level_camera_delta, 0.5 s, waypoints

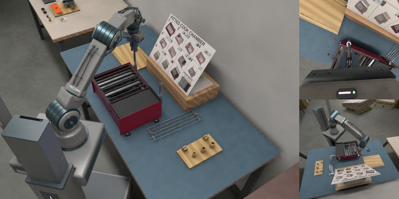R -93 985 1300, 0 100 -1, 87 0 -50, 13. Base. Camera 1252, 0 74 68, 100 0 0

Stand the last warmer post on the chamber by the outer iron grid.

R500511500500500499487 B500500500
